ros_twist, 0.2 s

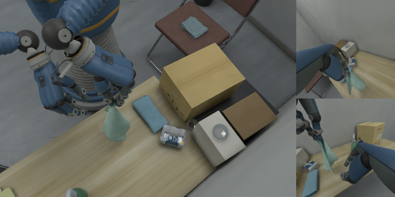R 570 -302 930, 40 47 -79, 76 -65 0, 18, tips 26 44 198, 28 105 200, 11 70 120, -19 64 107. L 700 -219 1085, 14 -10 -98, -55 -84 0, 0, tips 26 -59 199, 31 -83 200, 11 -72 101, -18 -68 90. Camera 1036 -417 1915, -30 32 -90, 61 79 7

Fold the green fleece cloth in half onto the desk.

right_twist: {linear: {x: 0.000, y: 0.000, z: 0.000}, angular: {x: 0.00, y: 0.00, z: 0.00}}
right_gripper: {position: 0.017}
right_thumb: {thumb_x: 0.000, thumb_y: 0.000, thumb_z: 0.000}
right_index: {index_x: 0.000, index_y: 0.000, index_z: 0.000}
right_middle: {middle_x: 0.000, middle_y: 0.000, middle_z: 0.000}
right_ring: {ring_x: 0.000, ring_y: 0.000, ring_z: 0.000}
left_twist: {linear: {x: 0.000, y: 0.000, z: 0.000}, angular: {x: 0.00, y: 0.00, z: 0.00}}
left_gripper: {position: 0.000}
left_thumb: {thumb_x: 0.000, thumb_y: 0.000, thumb_z: 0.000}
left_index: {index_x: 0.000, index_y: 0.000, index_z: 0.000}
left_middle: {middle_x: 0.000, middle_y: 0.000, middle_z: 0.000}
left_ring: {ring_x: 0.000, ring_y: 0.000, ring_z: 0.000}
